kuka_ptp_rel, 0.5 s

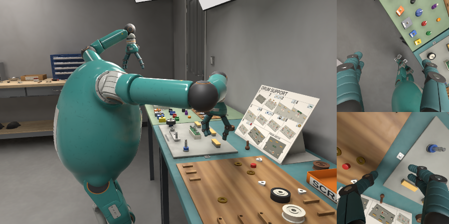R joints 71 70 -56 112 -90 92 120, 420 -248 101, -1 2 -100, -46 89 2, 66, tips 0 -42 145, 12 41 147, -12 41 147. L joints 103 124 -68 101 -68 114 -44, 249 542 348, 5 2 -100, 65 -76 2, 126, tips 0 75 145, 12 -74 147, -12 -74 147. Torso joints 483. Base. Camera -123 -1192 469, 32 92 -24, 94 -34 -2

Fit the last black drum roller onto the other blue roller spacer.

R: PTP_REL {A1 -8.21, A2 14.12, A3 3.17, A4 -10.05, A5 3.61, A6 -4.61, A7 -24.00}
R: GRIP(65.9)
